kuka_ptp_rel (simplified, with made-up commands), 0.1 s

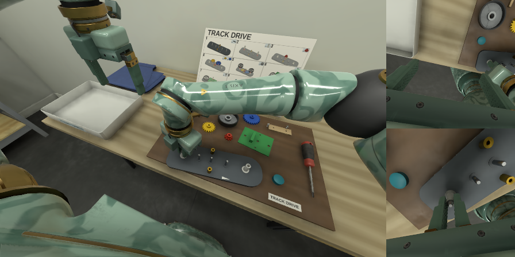R joints 109 -12 -99 92 -113 96 -86, 356 133 50, 0 -1 -100, -34 -94 0, 13. L joints 142 68 -102 121 164 -131 103, 388 310 236, 0 0 -100, 0 -100 0, 110. Torso joints 246. Base. Camera 177 28 424, 59 23 -78, 36 -93 0

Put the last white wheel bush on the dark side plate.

R: GRIP(22.8)
